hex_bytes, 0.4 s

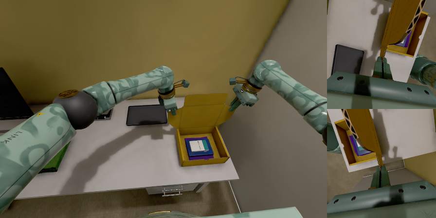R 336 476 435, -26 97 -2, -5 0 100, 2. L 49 478 411, 26 97 2, 12 -1 -99, 2. Base. Head -5 48. Camera 703, 0 74 67, 100 0 0

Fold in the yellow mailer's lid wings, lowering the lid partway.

83974481A6B57F6CE7FFE8368B581C94B7FF315FFE800800800800800
